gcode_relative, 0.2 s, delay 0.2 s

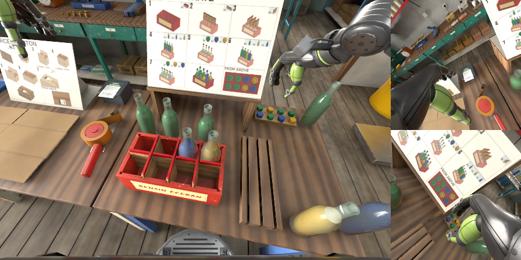R 500 -250 293, 1 1 -100, 97 25 1, 42, tips 15 18 124, 24 75 126, 7 76 125, -10 40 66, -21 39 59. L 522 387 416, 0 0 -100, -100 -1 0, 96, tips 15 12 123, 21 -106 124, 4 -106 125, -13 -107 122, -28 -104 102. Base. Head 0 52. Camera 99 1 599, 62 0 -79, 0 -100 0

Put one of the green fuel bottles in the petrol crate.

T1 G91 G1 X18.9 Y-44.4 Z-2.6 A0.0 B0.2 C-4.0 S42.2
T2 G91 G1 X0.1 Y-0.4 Z0.1
